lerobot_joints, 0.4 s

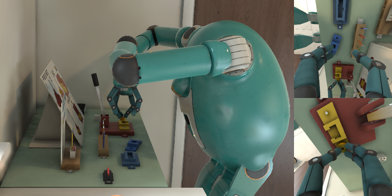R joints 60 85 -61 132 76 -75 84, 336 -293 59, -1 0 -100, 93 -36 -1, 7, tips 0 -12 144, 12 13 146, -12 11 145. L joints 92 33 -66 115 -96 97 100, 354 -8 150, 0 -1 -100, 100 1 0, 47, tips 0 33 145, 12 -32 147, -12 -32 147. Torso joints 448. Base. Camera 482 1584 566, -13 -97 -22, -99 12 5
{"right_j1.pos": 59.8, "right_j2.pos": 85.5, "right_j3.pos": -60.8, "right_j4.pos": 132.1, "right_j5.pos": 76.4, "right_j6.pos": -75.4, "right_j7.pos": 84.2, "right_grip.pos": 5, "right_thumb_x.pos": 0.0, "right_thumb_y.pos": -12.2, "right_thumb_z.pos": 143.6, "right_index_x.pos": 11.5, "right_index_y.pos": 12.8, "right_index_z.pos": 145.6, "right_middle_x.pos": -11.5, "right_middle_y.pos": 10.7, "right_middle_z.pos": 145.4, "left_j1.pos": 92.5, "left_j2.pos": 33.4, "left_j3.pos": -65.6, "left_j4.pos": 114.8, "left_j5.pos": -96.4, "left_j6.pos": 97.2, "left_j7.pos": 99.6, "left_grip.pos": 37, "left_thumb_x.pos": 0.0, "left_thumb_y.pos": 32.5, "left_thumb_z.pos": 145.4, "left_index_x.pos": 11.5, "left_index_y.pos": -31.5, "left_index_z.pos": 146.7, "left_middle_x.pos": -11.5, "left_middle_y.pos": -31.9, "left_middle_z.pos": 146.8, "t1.pos": 448.4, "forward.pos": 0.0, "left.pos": 0.0, "turn_left.pos": 0.0}

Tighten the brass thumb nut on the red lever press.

{"right_j1.pos": 57.8, "right_j2.pos": 84.3, "right_j3.pos": -58.7, "right_j4.pos": 131.8, "right_j5.pos": 75.3, "right_j6.pos": -76.3, "right_j7.pos": 139.0, "right_grip.pos": 3, "right_thumb_x.pos": 0.0, "right_thumb_y.pos": -11.1, "right_thumb_z.pos": 143.5, "right_index_x.pos": 11.5, "right_index_y.pos": 11.9, "right_index_z.pos": 145.6, "right_middle_x.pos": -11.5, "right_middle_y.pos": 9.8, "right_middle_z.pos": 145.4, "left_j1.pos": 92.4, "left_j2.pos": 33.4, "left_j3.pos": -65.6, "left_j4.pos": 114.6, "left_j5.pos": -96.4, "left_j6.pos": 97.2, "left_j7.pos": 99.4, "left_grip.pos": 37, "left_thumb_x.pos": 0.0, "left_thumb_y.pos": 31.9, "left_thumb_z.pos": 145.5, "left_index_x.pos": 11.5, "left_index_y.pos": -31.7, "left_index_z.pos": 146.7, "left_middle_x.pos": -11.5, "left_middle_y.pos": -32.1, "left_middle_z.pos": 146.8, "t1.pos": 448.4, "forward.pos": 0.1, "left.pos": 0.1, "turn_left.pos": 0.0}
